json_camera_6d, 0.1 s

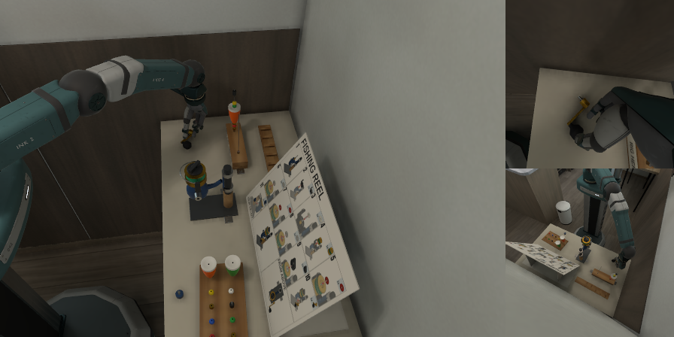R -208 -115 1286, -32 89 32, 41 -17 89, 21, tips 15 23 124, 14 74 126, 6 44 73. Base. Camera 973, 4 -63 -77
{"arm": {"position": [-0.208, -0.115, 1.286], "rotation": [-0.851, -0.422, 0.312, 0.413, -0.171, 0.895], "gripper": 0.021, "thumb": [0.015, 0.023, 0.124], "index": [0.014, 0.074, 0.126], "middle": [0.006, 0.044, 0.073]}, "base": [0.000, 0.000, 0.000]}

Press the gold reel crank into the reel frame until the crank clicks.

{"arm": {"position": [-0.206, -0.126, 1.288], "rotation": [-0.775, -0.512, 0.370, 0.546, -0.249, 0.800], "gripper": 0.019, "thumb": [0.015, 0.023, 0.124], "index": [0.015, 0.072, 0.126], "middle": [0.006, 0.044, 0.073]}, "base": [0.000, 0.000, 0.000]}
